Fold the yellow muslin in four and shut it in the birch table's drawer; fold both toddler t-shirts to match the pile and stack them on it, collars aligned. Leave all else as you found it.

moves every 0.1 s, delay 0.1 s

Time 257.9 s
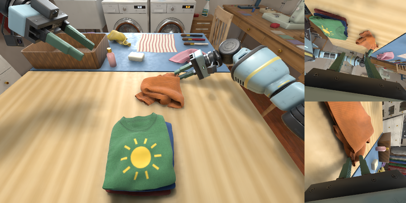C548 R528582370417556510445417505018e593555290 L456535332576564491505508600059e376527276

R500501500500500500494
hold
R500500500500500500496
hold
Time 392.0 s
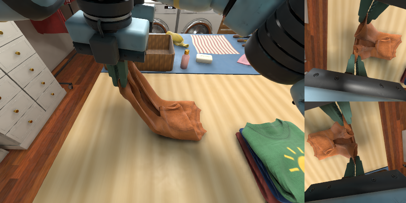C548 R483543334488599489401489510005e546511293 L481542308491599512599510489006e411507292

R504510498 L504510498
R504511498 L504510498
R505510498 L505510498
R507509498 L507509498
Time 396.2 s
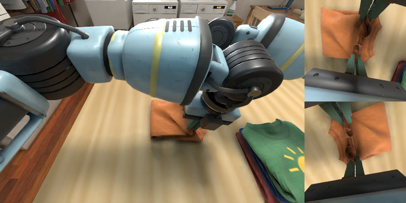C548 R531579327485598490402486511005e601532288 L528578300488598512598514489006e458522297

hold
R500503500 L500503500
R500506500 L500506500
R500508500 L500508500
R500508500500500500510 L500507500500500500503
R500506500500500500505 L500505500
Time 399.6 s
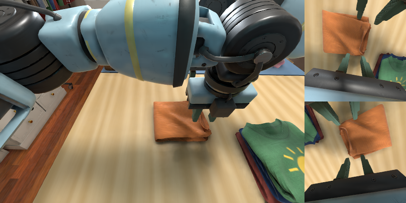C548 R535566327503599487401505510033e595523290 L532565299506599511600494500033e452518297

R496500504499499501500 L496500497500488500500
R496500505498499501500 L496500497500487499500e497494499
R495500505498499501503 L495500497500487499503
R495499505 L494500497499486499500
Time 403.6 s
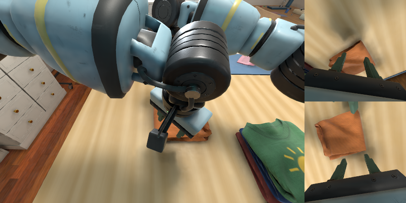C548 R511570333501598478400500497054e570526297 L511570296499598520425486564054e435507296

R496504495 L497504501501483497500e498497499
R497505495 L497505502501483497500e498497499
R497505495 L497505502500484497500e496497499
R497505495 L497505501500484496500e498501500
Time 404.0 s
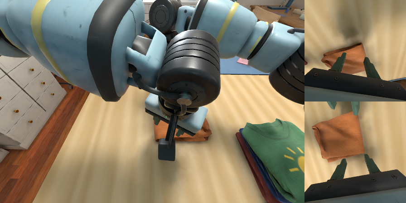C548 R509572331501598478400500497054e570527298 L509572297499598521410490543054e434506295

R496504495 L497504501501485497500e498500500
R497504495 L497504501501485497500
R497505495 L497504500500486497500
R497505495 L498504500500487497500
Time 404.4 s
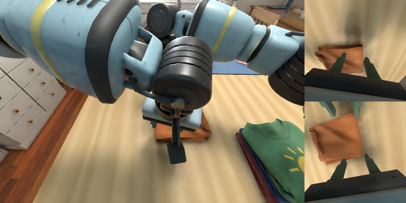C548 R508574329501598478400500497054e570528298 L508574298499598522402495521054e433506295

R497504495 L498504501501489498500
R498503496 L498504501501490498500
R498503497 L498503501500491498500
R498502497 L498502501500492498500
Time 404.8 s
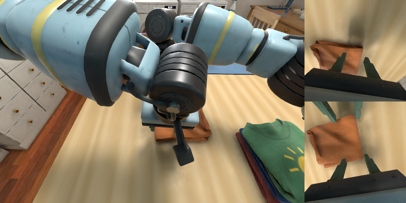C548 R507576327501598478400500497054e570529298 L507576298499597523400498506054e433506295

L499502501500494499500
R500501499 L499501500500497499500
hold
L500500500500500500500
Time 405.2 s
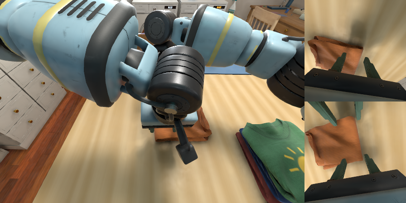C548 R506576326501597478400500497054e571529298 L507576298500597522400500497054e432507296

hold
R499500500500500500497 L500501500500500500497
R498503500500500499500 L498504500500500499500
R496507500500500497495 L497507499500500497497
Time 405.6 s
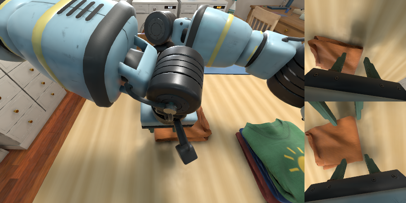C548 R506576326501597478400500497053e570529298 L507577298500597522400500497051e432507296

R496511500500500497500e491499501 L497510499500500496500
R497511500500500497500e492500501 L497511500500500497500
R499510500 L499511500500500498500
R500511500500500499500 L500510500
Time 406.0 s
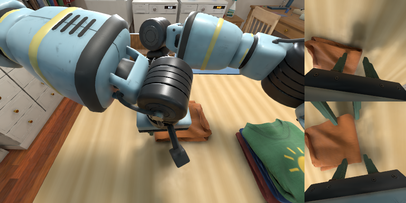C548 R505580326505597478400504497048e567530298 L505580298504597522400505497048e429509296

R501511500500500499500 L500509500500500499500
R500511500500500499500 L501510500
R500510500 L501509500500500499500
R501509500 L501508500e501502501
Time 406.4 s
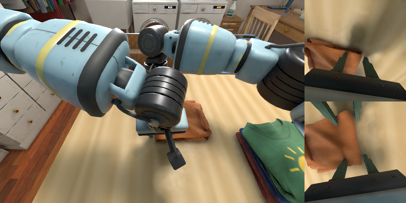C548 R505585326507597478400506497048e567533298 L506585298505597522400506497048e429513297

R501508500 L500507500e502499500
R501506500500500499500 L500505500e502500500
L500504500e500503501
R500504500 L500503500500500500500e500503501
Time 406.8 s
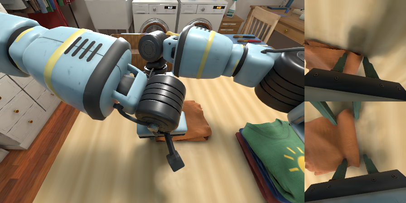C548 R505588326508597478400507497048e566533299 L506587298506597523400507497048e429513298

Le502500500
hold
hold
R502503500 L501503501
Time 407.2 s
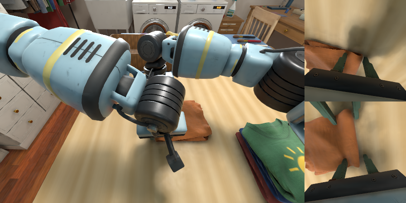C548 R505588327508597478400508497048e566533299 L506587298507597523400508497048e429513298

R503503500500500501495 L502503501500500501495
R503503500 L502503500
R503503500499500500490 L502503500500500501495
R502503500 L502503500
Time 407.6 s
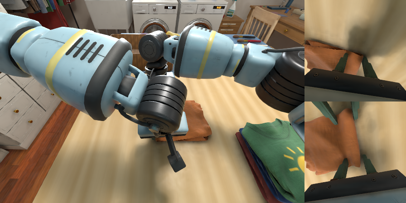C548 R506588327508597478400507497039e567533299 L507587298507597523400508497039e430513298

R502503500500500501495 L501503500499500501493
R503503500500500501500 L502503500
R503503500500500501494 L502503501500500501495
L502503501
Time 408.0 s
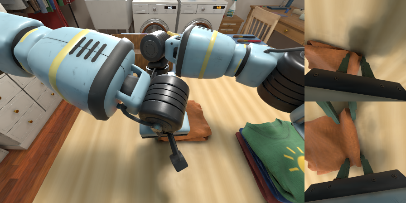C548 R507588327508597478400507497028e568533299 L508587298507597523400508497029e431513298

R502504500499500500495 L502503500499500501494
R503504500499500500500 L502503500
R503503500500500501494 L502503501500500501495
R503503500
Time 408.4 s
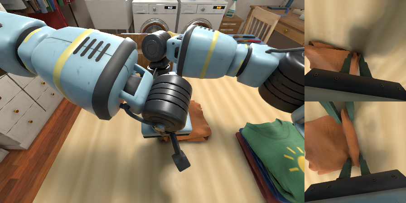C548 R508588327508597478400507497019e569533299 L509587298507597523400507497020e432513298

R502504500499500500495 L502503500500500500493
R503504500 L502503500
R503504500500500500494 L502503500499500501495
R503504500 L503503500
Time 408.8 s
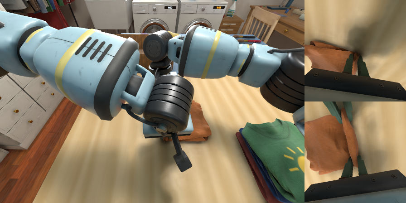C548 R509587327508597478400507497011e570534298 L510587298507597523400508497012e433513298

R503504500500500500496 L503503500500500500494
R503504500 L503503500500500500500
R503504500 L503503500
R503504500
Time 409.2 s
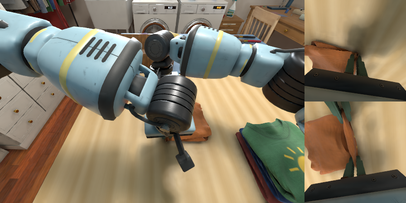C548 R509587326507597478400507497008e571533298 L511587298506597523400507497009e434513298

hold
hold
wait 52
R502499501 L501498500
R503494501499500501500 L501492501499500501500
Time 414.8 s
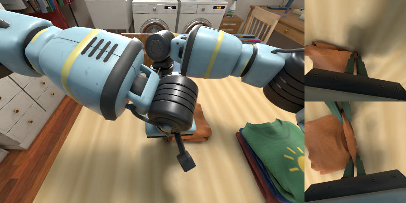C548 R510587326507597478400507497008e571533298 L511586298506597523400507497008e434513298

R503488501 L502487501
R502484500500500501500 L502484501500500501500
R501481500501500501500e502487499 L502482500500500501500
R502480501500500501500 L502480501500500501500
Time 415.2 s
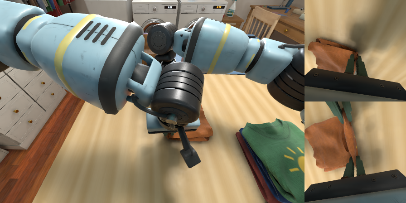C548 R511582326506597477400505497008e572532298 L511581298505597523400506497008e434511297

R502480501500500501500 L502480501500500502500
R503480501500500502500 L503480501
R504480501 L504480501500500502500
R506480502500500502500 L506480502500500502500
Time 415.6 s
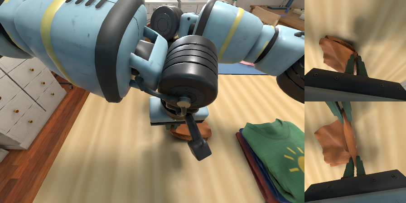C548 R512573327504597478400503497008e574527297 L512572299503597523400504497008e435506295

R508479502500500503500 L508480502500500503500
R510479503499500503500 L510479503500500503500
R510478503499500503500e508488496 L511478503500500503500e508494497
R509478504500500503500e507482495 L510478504500500503500e514488493
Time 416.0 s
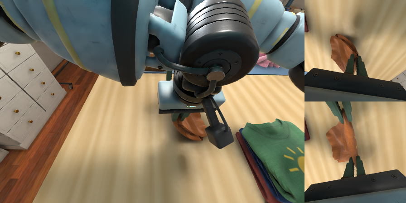C548 R516563328499597477400498497008e577522296 L517562300499597523400499497008e441502293

R509478504e506480494 L508478505
R507478504500500501500e500482496 L507477504500500502500
R504476506500501501500 L504476506500501501500
R504475507500503500500e494485497 L501475507500503500500
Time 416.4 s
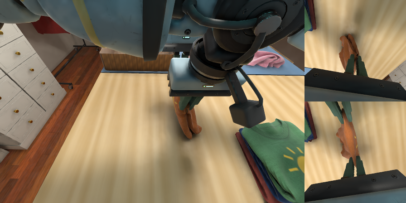C548 R519553330497597477400496498008e578515294 L520552302496597523400496498008e445497290

R504474508500505500500e493480495 L499474508500505500500
R504474508500506500500e492481495 L499474508500506500500
R504477507500505500500e493486496 L499477508500505500500
R504483506500504500500 L499483506500504500500
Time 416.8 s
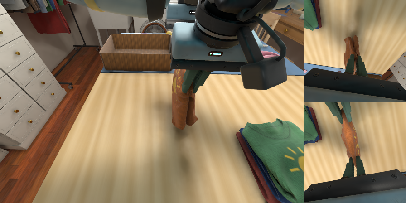C548 R521543333495597478400496505008e576508292 L519542305498597522400497505008e444495289

R502491504 L500491504
R501497501
L500500500
hold
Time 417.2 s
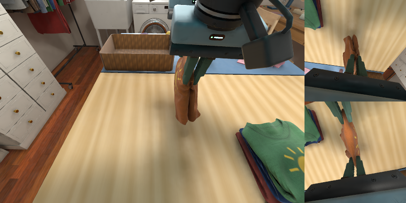C548 R521539334495597478400496507008e574506292 L519539306498597522400497507008e443494288

hold
hold
hold
hold
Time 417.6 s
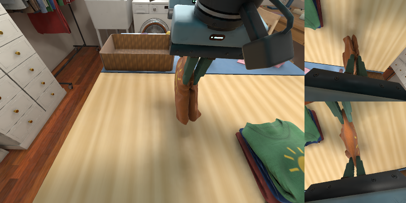C548 R521539334495597478400496507008e574506292 L519539306498597523400497507008e443493288

hold
hold
hold
hold
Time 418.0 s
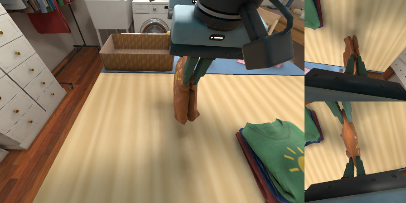C548 R521539334495597478400496507008e574506292 L519539306498597523400497507008e443493288

hold
hold
hold
hold
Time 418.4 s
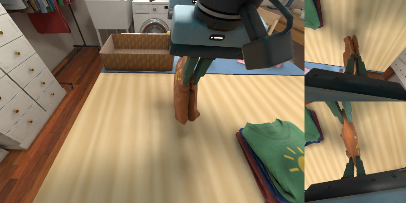C548 R521539334495597478400496507008e574506292 L519539306498597523400497507008e443494288

R501498502500505500500 L497497502500505500500
R502495504500509500500 L493495505500509501500
R503492506500512501500 L491493508500512501500
R503491506501513501500 L490491509500514501500
